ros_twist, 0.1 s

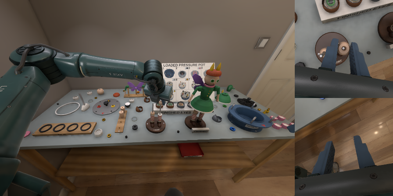R 435 -421 940, 31 1 -95, 1 -100 -1, 35. L 522 44 919, 49 -14 -86, -26 -97 1, 21. Base. Camera 116 20 1199, 82 19 -54, 22 -97 0

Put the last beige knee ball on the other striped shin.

right_twist: {linear: {x: 0.000, y: 0.000, z: 0.000}, angular: {x: 0.00, y: 0.00, z: 0.00}}
right_gripper: {position: 0.035}
left_twist: {linear: {x: 0.000, y: 0.000, z: -0.064}, angular: {x: 0.00, y: 0.00, z: 0.00}}
left_gripper: {position: 0.001}
cmd_vel: {linear: {x: 0.000, y: 0.000}, angular: {z: 0.00}}
